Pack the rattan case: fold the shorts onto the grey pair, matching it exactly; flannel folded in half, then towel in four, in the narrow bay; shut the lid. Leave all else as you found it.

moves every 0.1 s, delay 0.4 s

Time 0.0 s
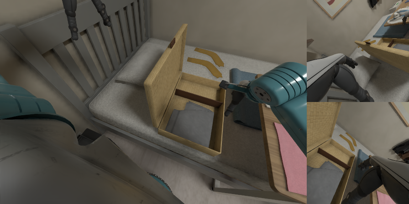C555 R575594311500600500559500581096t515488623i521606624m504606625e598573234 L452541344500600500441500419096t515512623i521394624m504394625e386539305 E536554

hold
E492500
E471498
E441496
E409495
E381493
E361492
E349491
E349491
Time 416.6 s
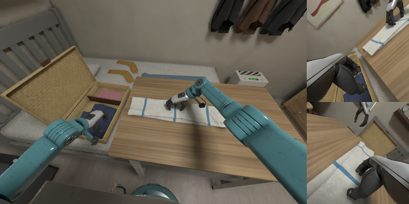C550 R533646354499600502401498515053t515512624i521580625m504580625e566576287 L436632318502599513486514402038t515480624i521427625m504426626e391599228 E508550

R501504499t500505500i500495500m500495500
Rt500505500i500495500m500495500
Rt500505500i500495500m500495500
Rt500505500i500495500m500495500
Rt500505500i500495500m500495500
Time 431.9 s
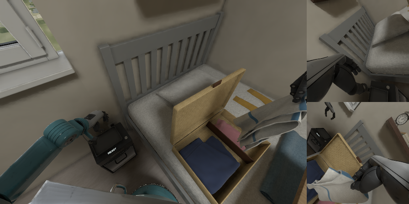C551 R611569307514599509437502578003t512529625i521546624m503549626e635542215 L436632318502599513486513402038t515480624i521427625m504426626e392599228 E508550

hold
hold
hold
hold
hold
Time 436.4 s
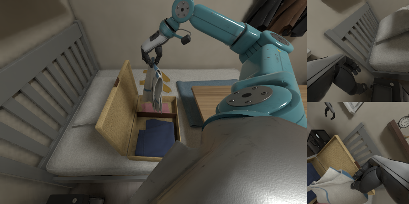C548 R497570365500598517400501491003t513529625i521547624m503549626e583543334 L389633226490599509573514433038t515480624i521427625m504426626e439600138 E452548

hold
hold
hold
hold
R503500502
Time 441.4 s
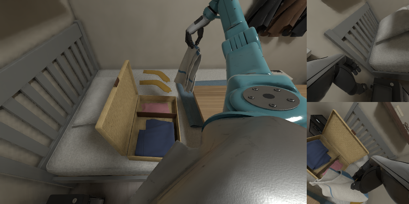C548 R553568411514598513401513508003t512529625i521546624m503549626e570543342 L389633226490599509573514433038t515480624i521427625m504426626e439600138 E452548

hold
hold
hold
hold
hold
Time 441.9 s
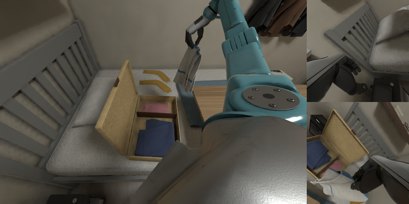C548 R553568411514598513401513508003t512529625i521546624m503549626e570543342 L389633226490599509573514433038t515480624i521427625m504426626e439600138 E452548

hold
hold
hold
hold
hold
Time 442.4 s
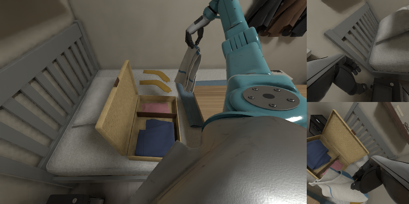C548 R553568411514598513401513508003t512529625i521546624m503549626e570543342 L389633226490599509573514433038t515480624i521427625m504426626e439600138 E452548

hold
hold
hold
hold
hold
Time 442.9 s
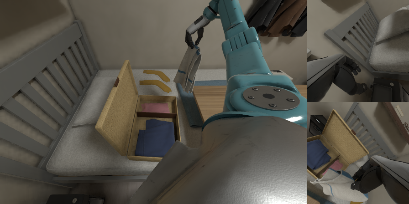C548 R553568411514598513401513508003t512529625i521546624m503548626e570543342 L389633226490599509573514433038t515480624i521427625m504426626e439600138 E452548

hold
hold
hold
hold
hold
hold
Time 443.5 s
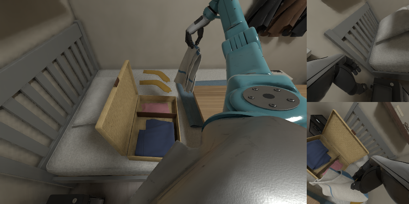C548 R553568411514598513401513508003t512529625i521546624m503548626e570543342 L389633226490599509573514433038t515480624i521427625m504426626e439600138 E452548

hold
hold
hold
hold
hold
hold
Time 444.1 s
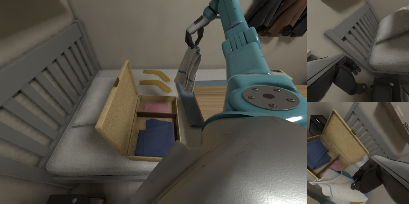C548 R553568411514598513401513508003t512529625i521546624m503548626e570543342 L389633226490599509573514433038t515480624i521427625m504426626e439600138 E452548

R500500500 L500501500
R500504500e498504501 L500504500e501505501
R499510500499500500500e498511502 L500510500e502511501
R499516501e498518503 L500516500e502517502
R499520501e499524503 L500521500e502521502
R500525500e501529502 L500525500e503523502
R500529500e503531501 L500529500e505524502
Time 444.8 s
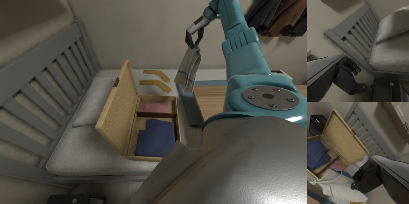C548 R553569411514598513401513508003t512529625i521546624m503548626e570542342 L390633226490599509573514433038t515480624i521427625m504426626e439600138 E452548

R500528500e503529501 L500528500500500499500e504523502
R500524500e502526501 L500524500e502522502
R500522499e502524501 L500522500e501521501
R500522499e502524501 L500522500e502521501
R500522500e502523501 L500522500e502520501
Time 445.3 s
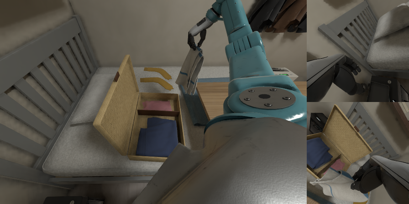C548 R556570408514598512401513508003t512529625i521546624m503548626e573544340 L393635223490599509573513433038t515480624i521427625m504426626e444599136 E452548

R500522500e503522500 L500522500e502520501
R500522500e504522500 L500523500e502520501
R500522500e503522500 L500522500e502520501
R500522500e503521500 L500521500e502520501
R500522499e502523500 L500522500e502520501
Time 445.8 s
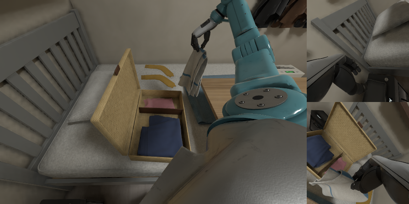C548 R560570405514598512401513508003t512529625i521546624m503548626e579545336 L397635219491599509573513433038t515480624i521427625m504426626e450598133 E452548

R500522499e500525501 L500523500e503520501
R500520499e497527503 L500521500e503519501
R500520499e495530504 L500522500499500500500e502519502
R500520499e493531505 L500524499e500518502
R500518499e493530506 L500524499498500499500e498518501
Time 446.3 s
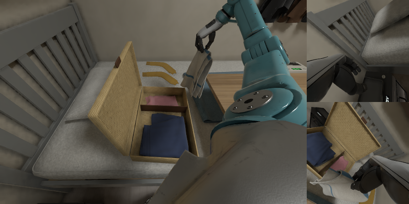C548 R565570401514598512401513508003t512529625i521546624m503548626e585545332 L402634215491599509573513433038t515480624i521427625m504426626e455596129 E452548

R501513499e494524505 L500519500498500498500e496516501
R501507499e496515504 L500511500e497510501
R501502499500500500500
hold
L500501500
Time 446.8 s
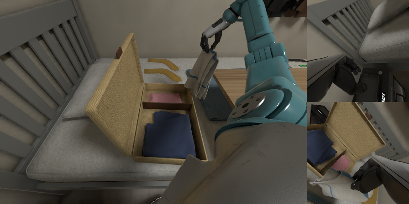C548 R569567396514598512401513508003t512529625i521546624m503548626e587548330 L407634211492599507573511433038t515480624i521427625m504426626e461594125 E452548

hold
hold
hold
hold
hold
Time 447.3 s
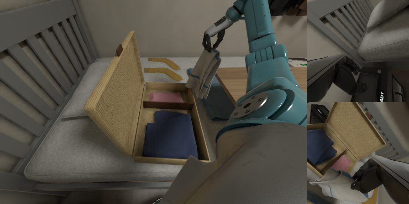C548 R571566395514598512401513508003t512529625i521546624m503548626e587550330 L408634210493600506574510433038t515480624i521427625m504426626e461594125 E452548

hold
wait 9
Re504496498
Re508493494
Re508492494
Re507491496
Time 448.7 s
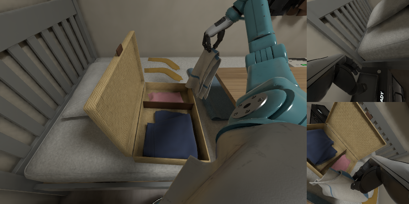C548 R571566395514598512401513508003t512529625i521546624m503548626e587550330 L408634210493600506574510433038t515480624i521427625m504426626e461594125 E452548

hold
Re505494496
hold
Re504495497
hold
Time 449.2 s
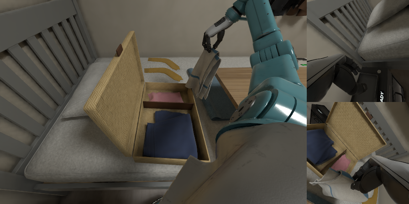C548 R571566395514598512401513508003t512529625i521546624m503548626e590547329 L408634210493600506574510433038t515480624i521427625m504426626e461594125 E452548

Re504495497
Re503496497
hold
Re503495498
hold
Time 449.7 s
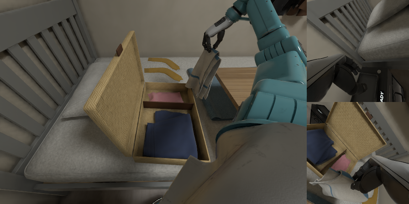C548 R571567395514598512401513508003t512529625i521546624m503548626e592544327 L408634210493600506574510433038t515480624i521427625m504426626e461594125 E452548

Re503495498 Le500500500
hold
hold
hold
Re502496498 Le500501500
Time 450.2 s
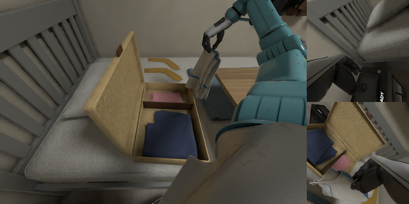C548 R570567395514598512401513508003t512529625i521546624m503548626e592543327 L407634210493600506574510433038t515480624i521427625m504426626e460595125 E452548

hold
hold
Re502495498 Le500500500
hold
hold
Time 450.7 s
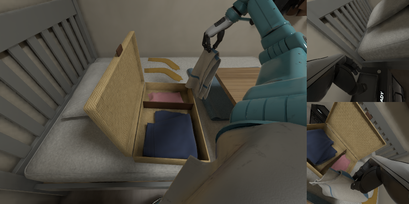C548 R571567395513598512401512508003t512529625i521546624m503548626e593541326 L408634210493600506574510433038t515480624i521427625m504426626e461595125 E452548

hold
hold
hold
hold
hold
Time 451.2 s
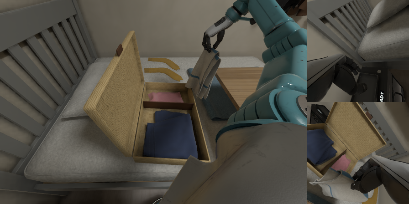C548 R571566395514598512401513508003t512529625i521546624m503548626e594539325 L408634210493600506574510433038t515480624i521427625m504426626e461595125 E452548

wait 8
R503500500500500499500
R506500500
R509500500500500498500
R511500500500500497500
R514501500500500497500
R516502500500500496500
R518503500500500495500
R516505500500500494500
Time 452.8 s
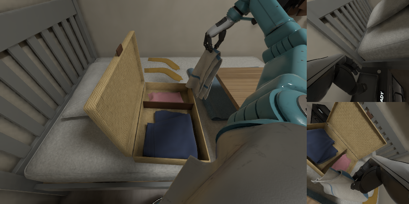C548 R573567395515598512401514508003t512529625i521546624m503548626e594539325 L408634210493600506574510433038t515480624i521427625m504426626e461595125 E452548

R511509500500500494500
R506514500500500493500
R502517500500500494500e503507498 Le500500500
R500518500500500496500
R500517500500500497500
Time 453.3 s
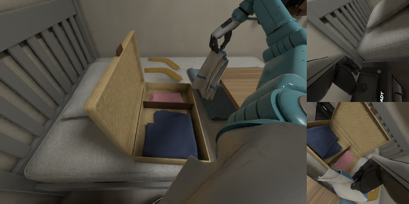C548 R581568395522597512403521508003t512529625i521546624m503548626e594539325 L408634210493600506574510433038t515480624i521427625m504426626e461595125 E452548

R500518500500500497500
R499518500500500497500
R499518500500500497500
R498517500
R495516500501500498500
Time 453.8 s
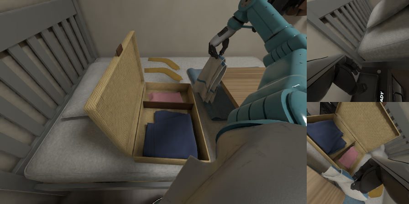C548 R583576395531594512405530508003t512529625i521546624m503548625e596542324 L408634210493600506574510433038t515480624i521427625m504426626e461595125 E452548

R492516500
R490515500500499498500
R489514500
R488513501500500499500
R488514501
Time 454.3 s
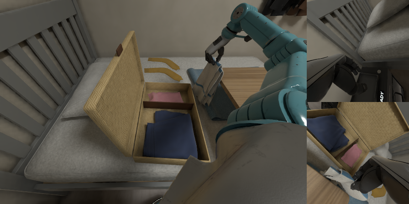C548 R582585395535593512406534509003t512529625i521546624m503548625e597544322 L408634210493600506574510433038t515480624i521427625m504426626e461595125 E452548

R488513500500500499500
R487513500e497504501
R487512500
R486512500
R486511500
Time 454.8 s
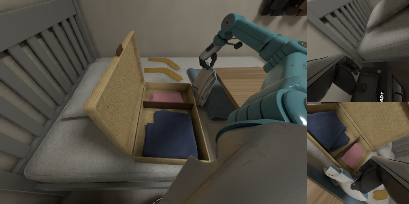C548 R577593396537592513407536508003t512529625i521546624m503548625e597544323 L408634210493600506574510433038t515480624i521427625m504426626e461595125 E452548

R486512500
R486512500
R486511500
R486510500500500501500
R486510500
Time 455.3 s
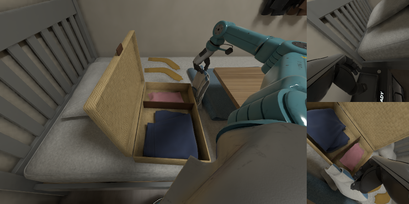C548 R570599395538592513407537508003t512529625i521546624m503548625e596544324 L408633210493600506574510433038t515480624i521427625m504426626e461594125 E452548

R486511500
R485510500500500501500
R485510500
R485510501500500501500
R485510501
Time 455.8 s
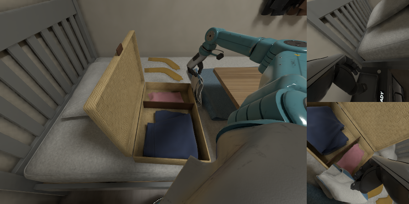C548 R563605395537592512407536508003t512529625i521546624m503548625e594544326 L408633210493600506574510433038t515480624i521427625m504426626e461594125 E452548

R485509500500500501500
R485509499
R486508500500500501500
R488507500e494496505
R491505500e495495504
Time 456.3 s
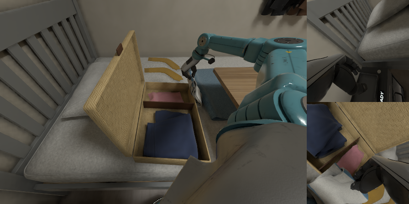C548 R555610396536593512407535508003t512529625i521546624m503548625e590543328 L408633210493600506574510433038t515480624i521427625m504426626e461594125 E452548

R494503500501500501500e497497502
R496502500e499499501
hold
hold
hold
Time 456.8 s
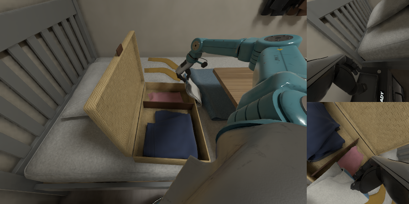C548 R548615396535593512406534508003t512529625i521546624m503548625e586542331 L408634210493600506574510433038t515480624i521427625m504426626e461595125 E452548

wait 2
R501499500
hold
R501500501
hold
R500500500
hold
